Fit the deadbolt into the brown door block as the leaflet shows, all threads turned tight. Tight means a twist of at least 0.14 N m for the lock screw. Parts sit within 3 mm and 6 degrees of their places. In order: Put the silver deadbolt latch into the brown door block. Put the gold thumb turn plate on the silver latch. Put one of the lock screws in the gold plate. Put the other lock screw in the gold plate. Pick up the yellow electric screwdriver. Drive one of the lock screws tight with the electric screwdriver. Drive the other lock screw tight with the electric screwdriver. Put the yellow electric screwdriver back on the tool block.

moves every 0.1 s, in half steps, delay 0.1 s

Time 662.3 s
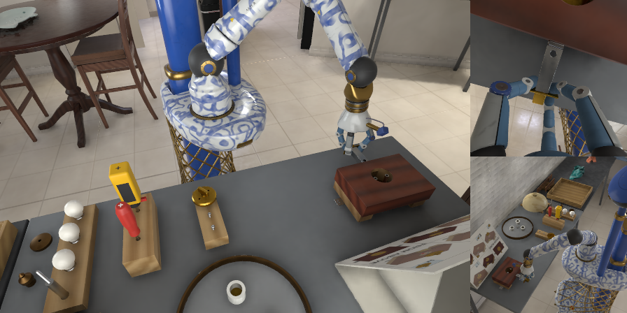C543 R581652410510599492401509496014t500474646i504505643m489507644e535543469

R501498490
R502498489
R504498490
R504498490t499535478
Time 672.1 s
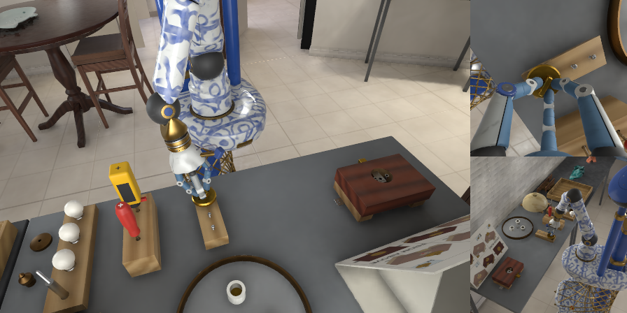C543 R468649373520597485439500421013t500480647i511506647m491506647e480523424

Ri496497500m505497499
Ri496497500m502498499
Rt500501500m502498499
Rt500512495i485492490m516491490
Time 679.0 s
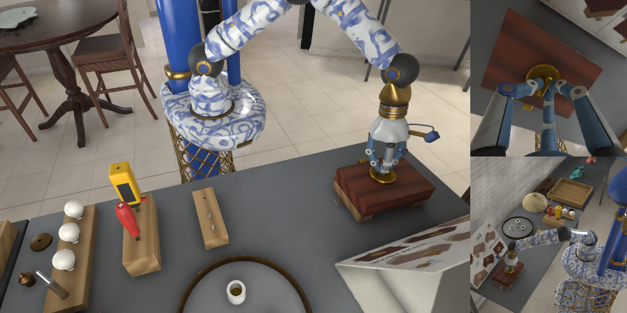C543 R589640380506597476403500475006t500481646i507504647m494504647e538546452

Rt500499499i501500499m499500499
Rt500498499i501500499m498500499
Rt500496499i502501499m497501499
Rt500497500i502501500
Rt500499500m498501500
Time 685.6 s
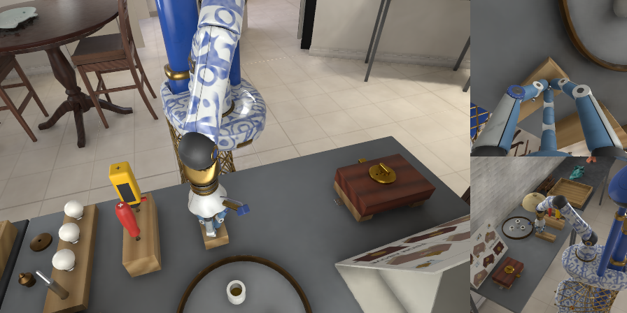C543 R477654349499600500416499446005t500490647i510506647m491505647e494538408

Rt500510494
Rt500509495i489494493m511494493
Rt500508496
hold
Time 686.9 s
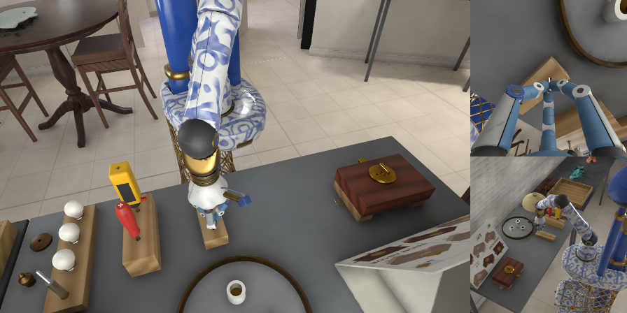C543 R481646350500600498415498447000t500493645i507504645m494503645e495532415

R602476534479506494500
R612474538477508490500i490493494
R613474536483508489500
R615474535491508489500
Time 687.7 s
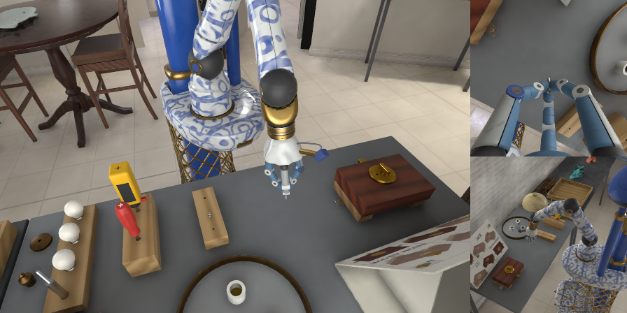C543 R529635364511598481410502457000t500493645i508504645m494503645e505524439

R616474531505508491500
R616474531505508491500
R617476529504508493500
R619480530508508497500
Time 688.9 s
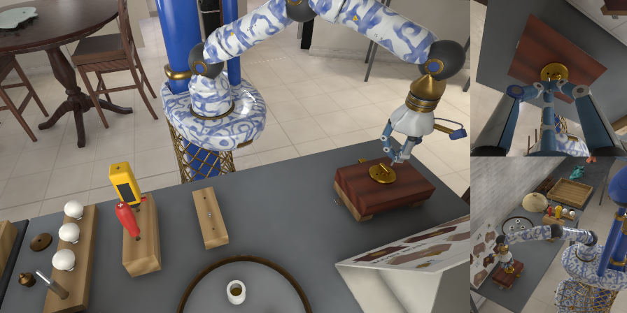C543 R596632381499600501404500473000t500493645i508504645m494503645e539554436

R499506499499500499500
hold
Ri489494494m510495495
hold
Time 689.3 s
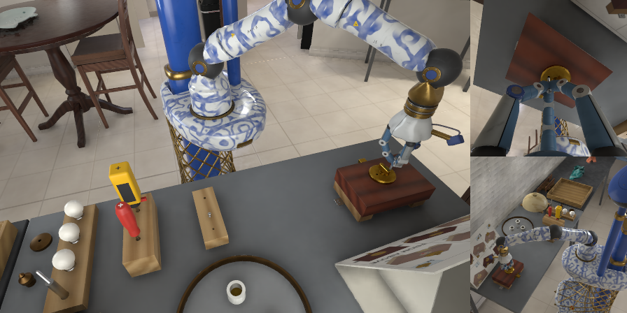C543 R596634381500600500404500473000t500493645i508504645m494503645e539554436

hold
R500500500
R500504500
R499508499
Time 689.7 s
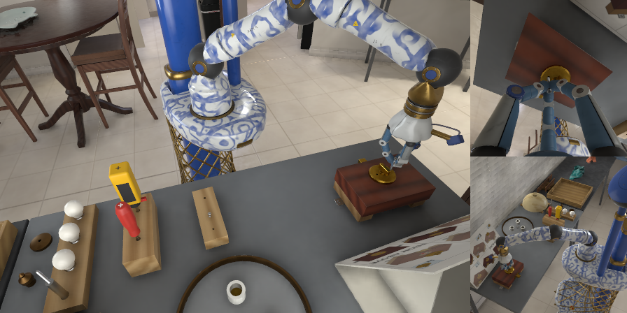C543 R596634381500600500404500473000t500493645i507504645m494503645e539554436

R497510500
R497510503
R500508503
R500500500
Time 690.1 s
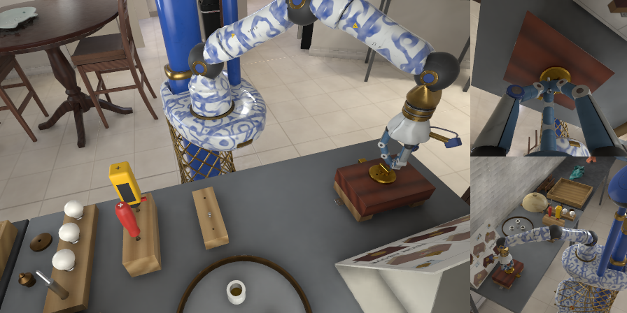C543 R595636381500600500404500473000t500493645i507504645m494503645e539554436

R499500499
hold
hold
hold
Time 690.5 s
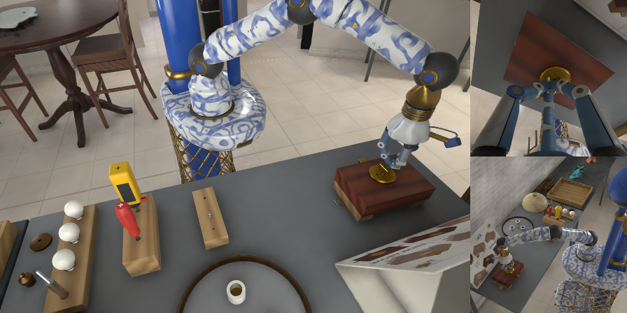C543 R595636381500600500404500473000t500493645i507504645m494503645e539554436

hold
R499496501
R499492501
hold
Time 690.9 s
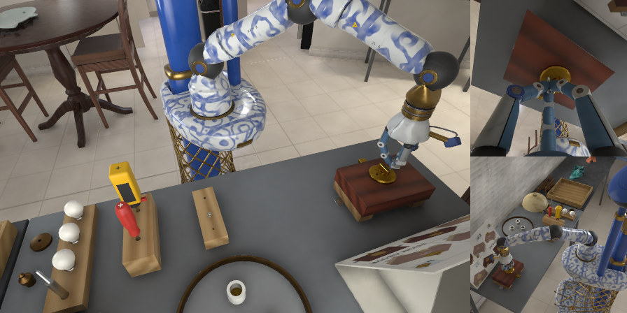C543 R595635381500600500404500473000t500493645i507504645m494503646e539553436

Rt500509495m510494493
hold
hold
hold
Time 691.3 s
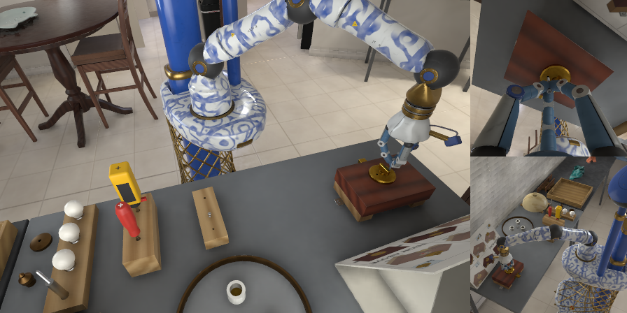C543 R595635381500600500404500473000t500493645i507504645m494503645e539553436

R500500500
R501502499
R500504500
R499506501
R499506501
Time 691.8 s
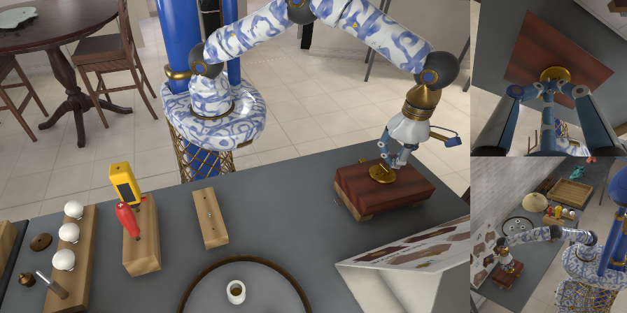C543 R595636381500600500404500473000t500493645i507504645m494503645e539553436

R500506500
R501506499
hold
R500500500
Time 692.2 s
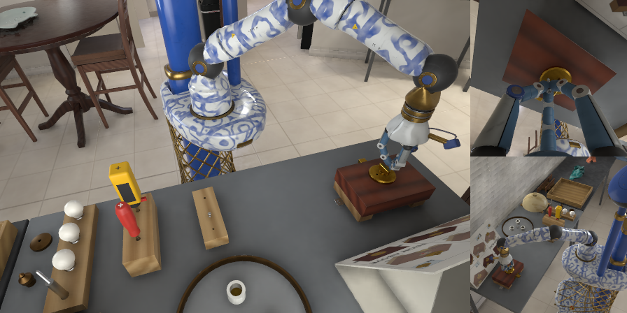C543 R595637381500600500404500473000t500493645i507504645m494503645e539554436

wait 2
R500498500
R503498500t500506497i492494495m507496496
R503498500t500502499i497498499m503499499
Rt500499500i500501500m499500500
Rt500499500i501501500m499501500
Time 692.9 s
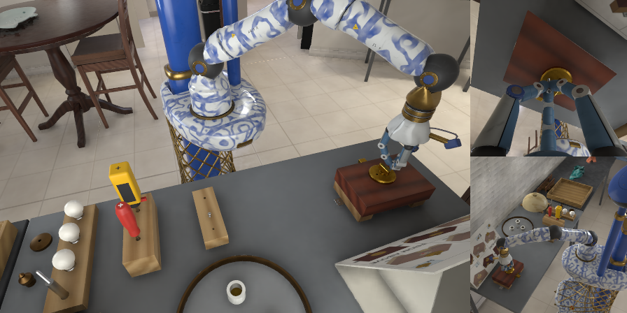C543 R596636381500600500404500473000t500492646i508504646m493503646e539554436

Rt500499499i502501499m499501499
Rt500498499m498501499
Ri502501500
Rt500498500m498501500
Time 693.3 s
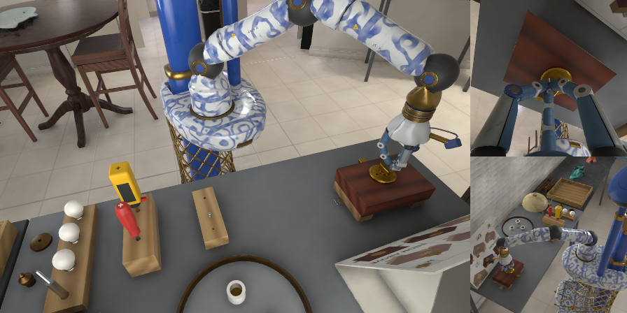C543 R596636381500600500404500473005t500490645i510505645m492504645e539554436

Rt500498501m498502501
Rt500498501i501501501m498502501
Rt500498501i501501501m498502501
Ri501501501m498501501
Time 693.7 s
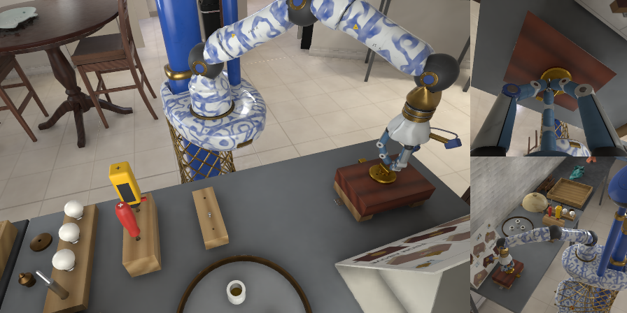C543 R596636381500600500404500473009t500487646i511506646m489506646e539554436

hold
hold
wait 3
R491486498t500495500i504503500m496502500
R477474492497500497500
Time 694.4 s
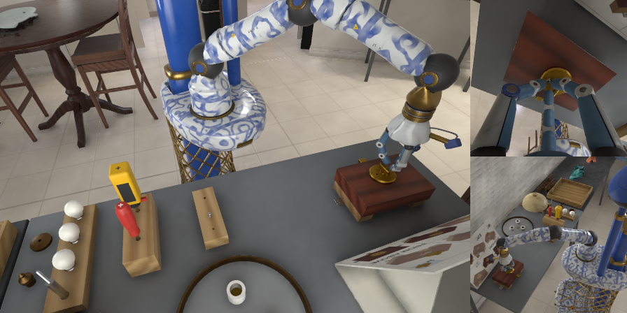C543 R595636381500600500404500473012t500486646i512507647m488507646e539553436

R444476487488500486500
R410482483479500475500i502501500
R383488482472500469500
R373498481467500467500
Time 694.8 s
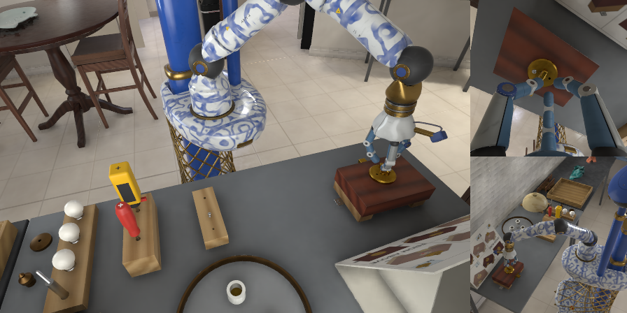C543 R581632377514598489405510472021t500482646i516509647m484509646e523534443

R372504483474500481500
R372508483483502498500
R378512482492502506500
R378514482496502510500
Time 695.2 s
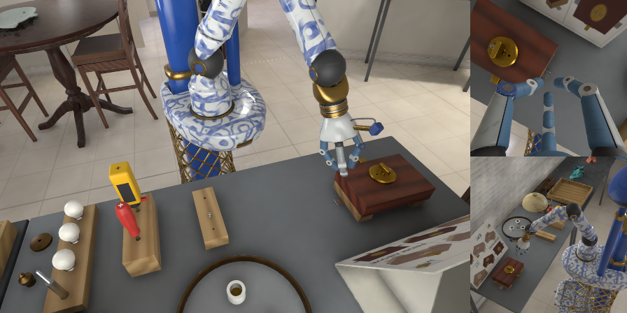C543 R554632373525593473406517469021t500482646i516509647m484509646e505522444

R378518482496502513500
R380520482496502513500
R379522481498500511500
R379522481498500511500
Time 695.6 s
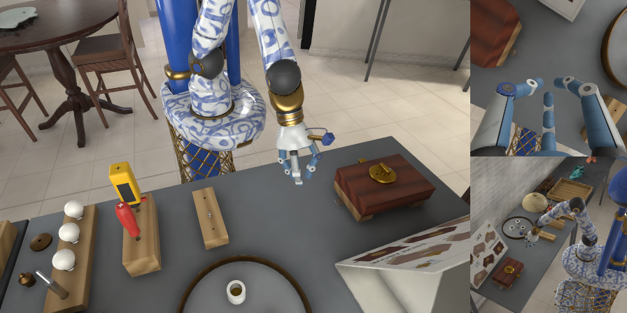C543 R527636369518594470405508470021t500482646i516509647m484509646e495520441

R380524480499502513500
R382524478503502514500
R384526475519500518500
R387526472535500518500
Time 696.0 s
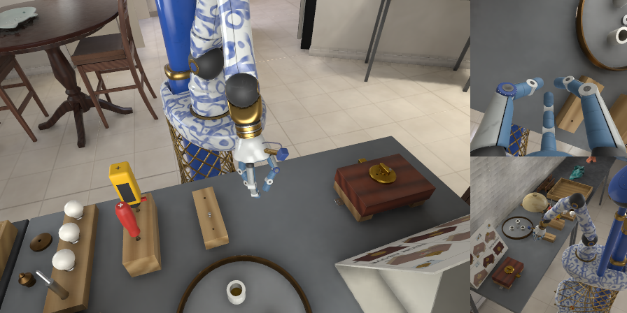C543 R500641365509595471405500470021t500482646i516509647m484509646e491521434

R391526468539500514500
R400526470536500508500
R430528479523500505500
R463526487509500502500
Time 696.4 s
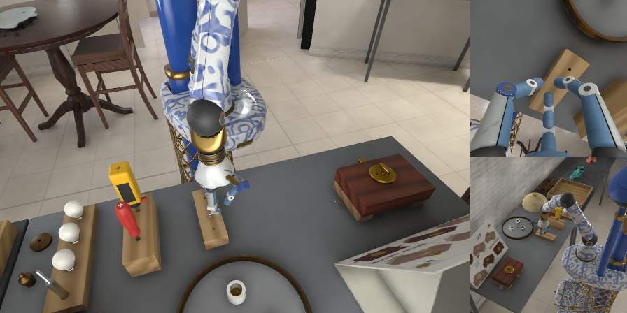C543 R477647359500600498405500470021t500482646i516509647m484509646e492530416

R484514496
hold
R501500501
hold
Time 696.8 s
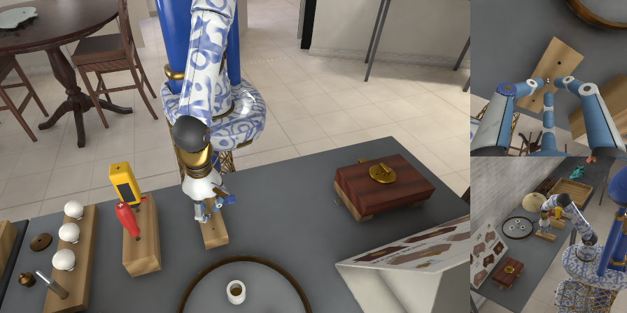C543 R474650358500600500405500469021t500482646i516509647m484509646e491532414

hold
hold
R500502500
R501506499
R503510500501500499500
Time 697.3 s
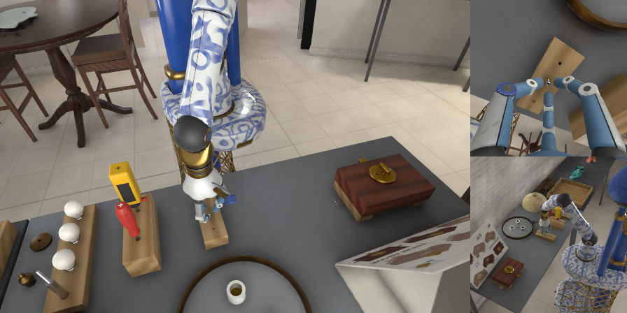C543 R474651358500600500405500469021t500482646i516509647m484509646e491532414

R501510501
R499510501
R500512500
R501512501
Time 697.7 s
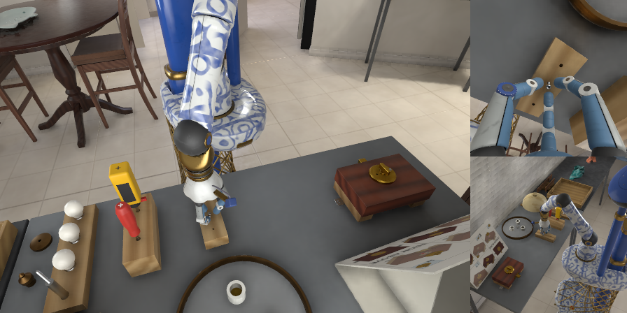C543 R474653358500600501405500469021t500482646i516509647m484509646e491533412

R501510501
R500500500
R500498500
hold
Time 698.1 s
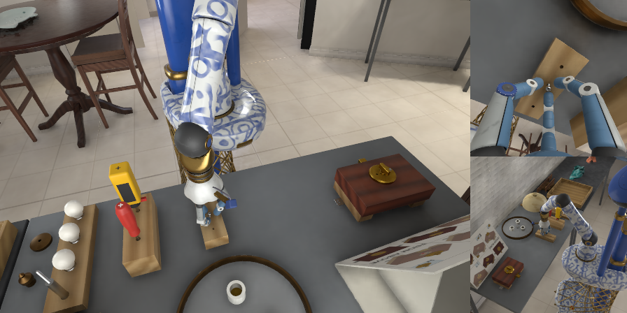C543 R474654358500600500405500469021t500482646i516509646m484509646e491533412

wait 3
R501502501
Rt500502500i498499500m502499500
R500502500t500504500i496498500m504498500
hold
Rt500504500i496498500m504498500
Rt500504500i496498500m504498500
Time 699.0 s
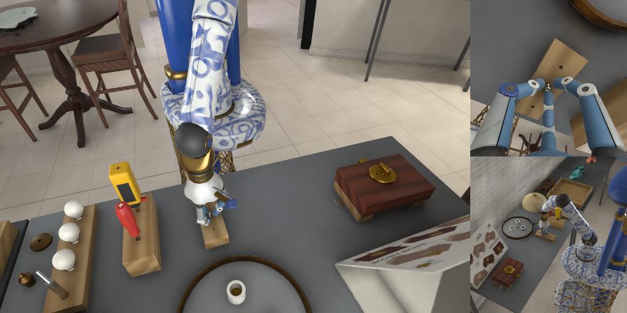C543 R474654358500600500405500469014t500485646i513508646m487507646e491533412

Ri496498500m504498500
Rt500504500i496497500m504498500
Rt500499500i496497500m499500500
Ri495497500m499500500
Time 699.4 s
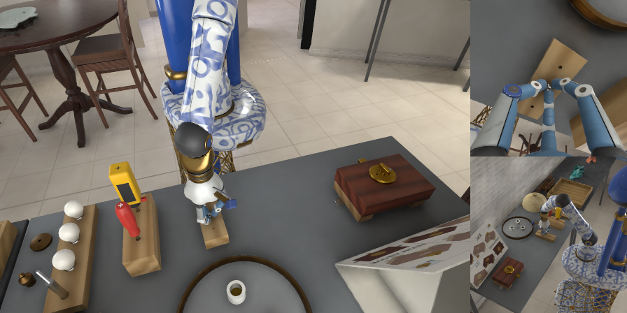C543 R474654358500600500405500469008t500489647i511507647m490506647e491533412

Ri495496499
Ri494496499
Rm501499499
Rt500504499i493495496m507496497
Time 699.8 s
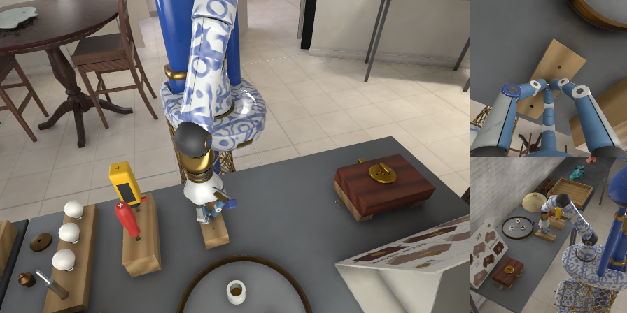C543 R474654358500600500405500469008t500487646i509506648m489506647e491533412

Rt500508496i488492492m512493493
Rt500511494i486491490m514492491
Ri489493492m513492492
Ri490494494
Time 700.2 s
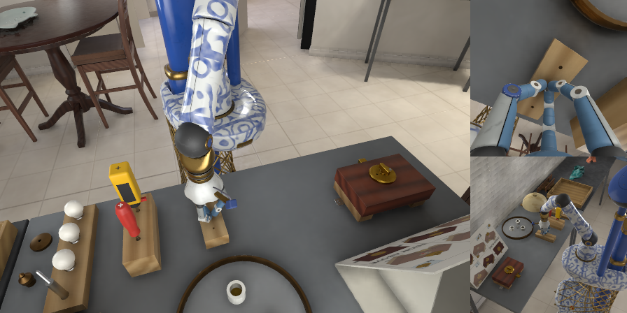C543 R474654358500600500405500469003t500488646i505504645m492506646e491533412

Rm511491493
Rt500507497i496497498m506493496
Rt500504499i496498498m504496498
Rt500501499i499500499m501499499
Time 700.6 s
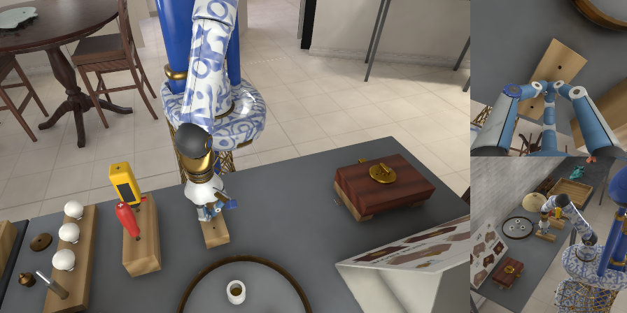C543 R474654358500600501405500469000t500490645i503501644m495505645e491533412

R500498500t500500499i500501500m500500499
Rt500499500i501501500m499500500
Rt500498500i502501500m498501500
Rt500498500i503501500m498501500
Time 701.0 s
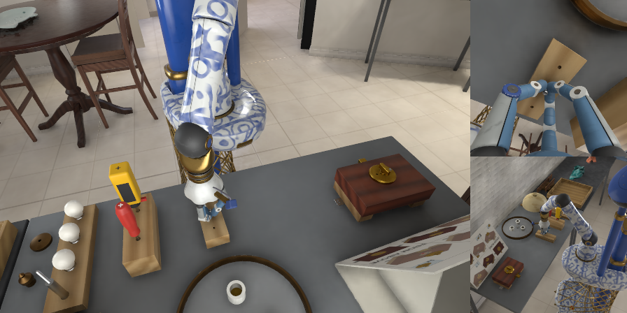C543 R474654358500600501405500469001t500488645i504502644m493506645e491533412

Rt500496500i504502500m497502500
Ri504502500m496502500
Ri507504502m495501501
Rt500499501i507504502m495501501
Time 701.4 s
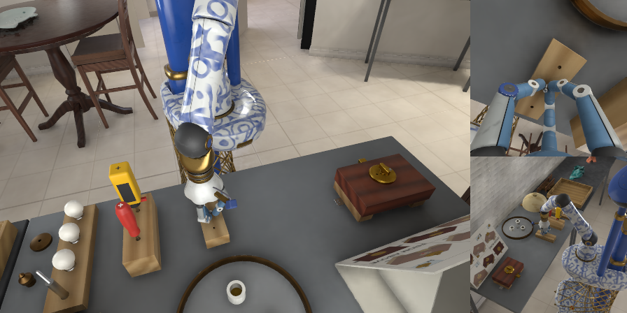C543 R474654358500600501405500469010t500484645i509505644m489508645e491533412

Rt500499501
Rt500499501i503502501
Ri502501501
Ri502501501
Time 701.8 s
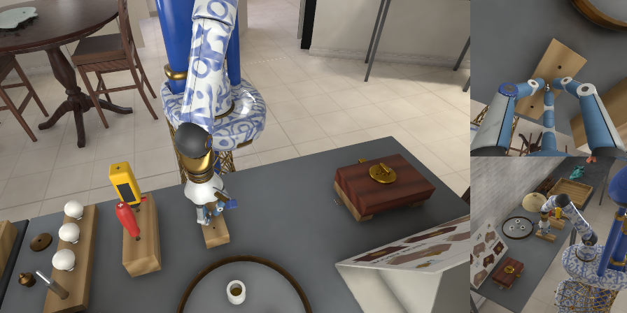C543 R474654358500600500405500469017t500483646i514508646m486509646e491533412

Rt500497500i504502500m497501500
R501498501i504503500
R501496501i504503501
R502496504i501501501
hold
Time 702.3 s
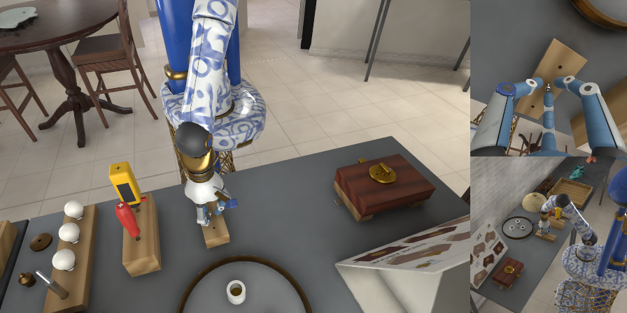C543 R474654359500600500405500469023t500480646i517510646m483510646e492533413

R500502503
hold
R500502500
hold
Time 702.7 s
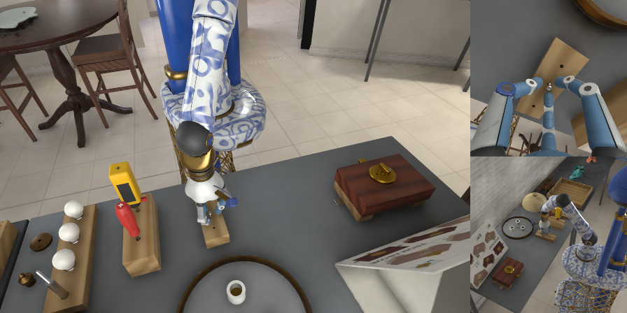C543 R475654359500600500405500469023t500480646i517510647m483510646e492533413

hold
R500502500
R500504500t500502501i497498500m501499501
Rt500504500i496497500m503498500
Rt500505500i496497500m504498500
Rt500505500i496497500m505498500
Rt500505500i496498500m504498500
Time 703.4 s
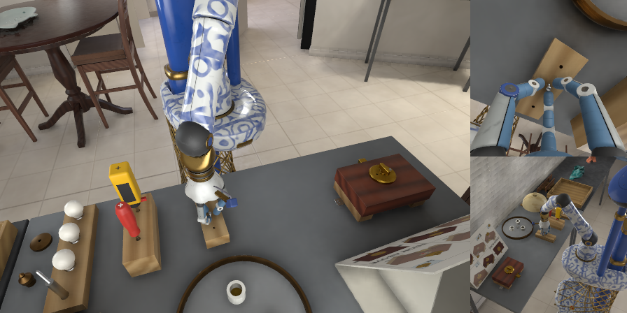C543 R474654359500600500405500469014t500486647i513508647m487508647e492533412

Rt500505500i496497500m504498500
Rt500505500i495497500m504497500
R500504503t500505500i495497500m504497500
Rt500500499i494496500m501500500
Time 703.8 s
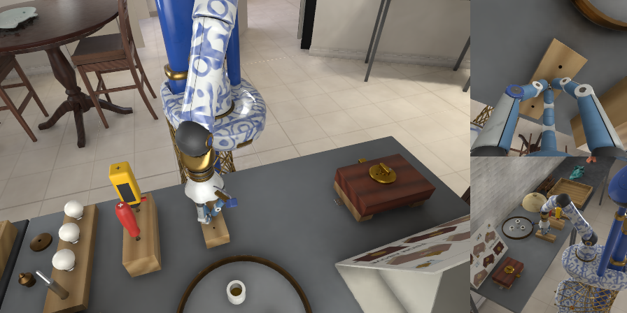C543 R474654359500600500405500469007t500490648i512507648m490506647e491533413

Ri493496499m500500499
Rt500500499i493495499
Rt500505498i494496496m506497497
Rt500509497i490494494m511494495
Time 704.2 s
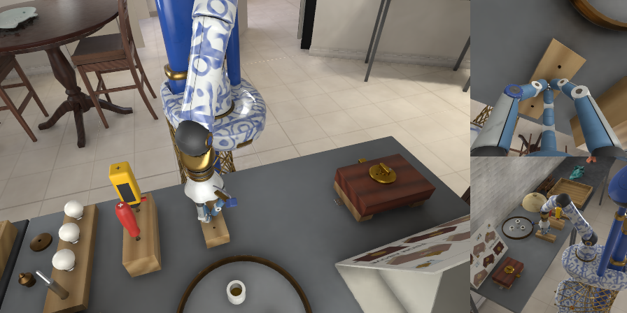C543 R474654359500600500405500469006t500489647i509506648m490506647e491533413

Rt500512494i487491490m515491491
Rt500512494i487491491m515491491
Ri487492492
hold
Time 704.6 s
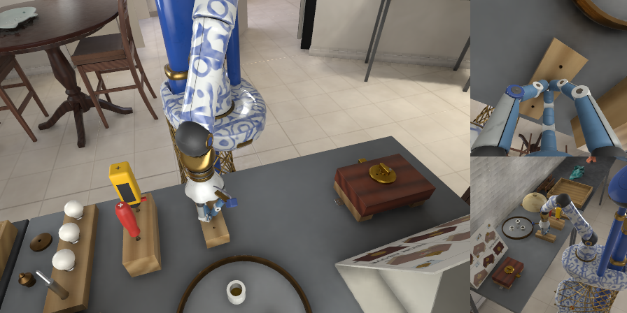C543 R474654359500600500405500469003t500491647i508505646m491505647e491533412

hold
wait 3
R500484500
R500466500i488492492m514490491
R500454500
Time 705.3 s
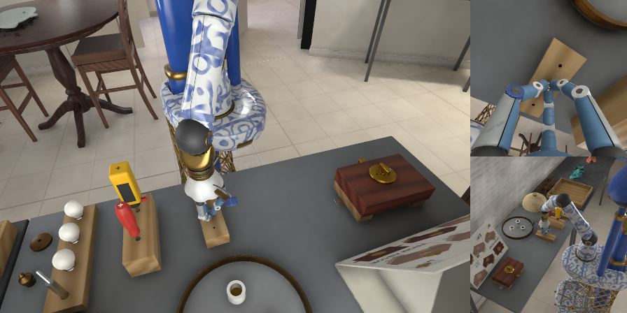C543 R474650359500600500405500469003t500491647i508505647m491505646e491531415

R501452501500498500500
R517454508497486500500
R537454515492470500500
R563450526483450501500
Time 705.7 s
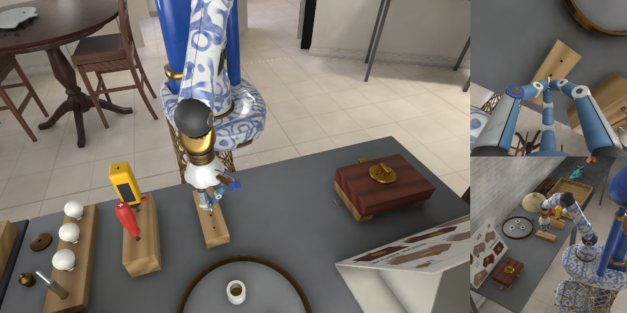C543 R479640361500600497409499459003t500490647i508505647m491504646e490525424

R582446532477434501500
R593452531477424501500t499512494i488492493m513493493
R596462529480422504500i489493494m511495494
R596474523487420505500
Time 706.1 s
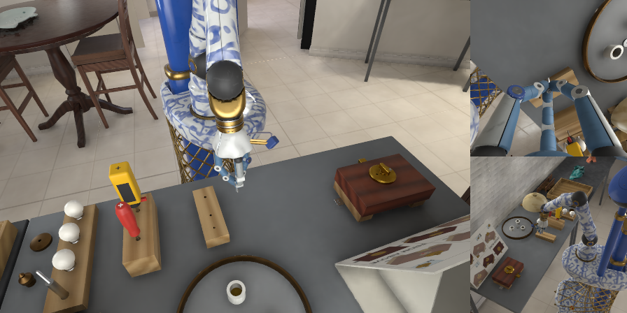C543 R498630367504598481444487418000t500493646i507504646m493502645e486518441

R596482520493418507500
R596488517495420509500i489492493
R594494516495420509500
R593498515495418509500
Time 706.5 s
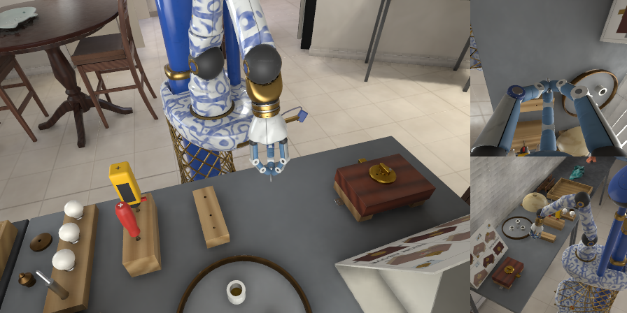C543 R520627371509598480503480402000t500493646i507504646m493502645e488518443

R591502513495418509500
R592506512495420509500
R592508512493420507500
R592508509490420507500
